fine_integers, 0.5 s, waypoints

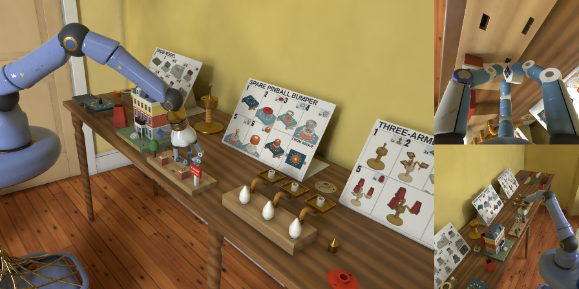R 584 -368 71, 30 -1 -95, 95 -3 30, 19, tips 0 -15 145, 17 8 146, -17 8 146. Base. Camera -68 -1307 701, 57 69 -44, 79 -62 4
58406,-36829,7072,20827,20265,3112,1938,0,-1491,14501,1714,828,14581,-1735,806,14556,0,0,0

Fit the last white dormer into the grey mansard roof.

57075,-24783,17330,20754,20332,3126,473,0,-1477,14467,1285,733,14440,-1314,735,14425,0,4,0
